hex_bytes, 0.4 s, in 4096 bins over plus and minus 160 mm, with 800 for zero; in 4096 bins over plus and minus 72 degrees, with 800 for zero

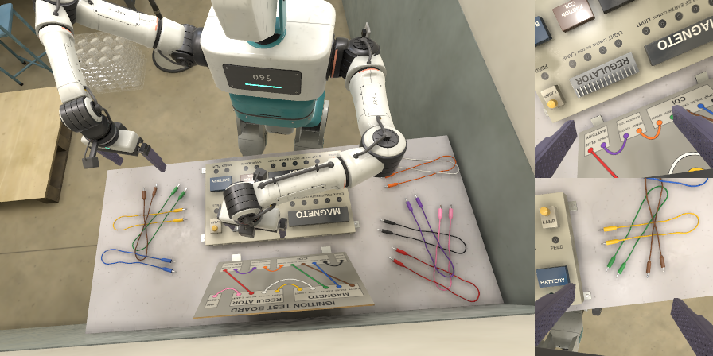R -437 758 353, 0 100 0, -98 0 19, 128. L -95 795 163, 0 100 0, 98 0 -19, 128. Base. Camera 1017, -8 93 36, 100 9 0

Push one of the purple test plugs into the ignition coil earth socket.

80080080080080080000080480280180080080000089480892C
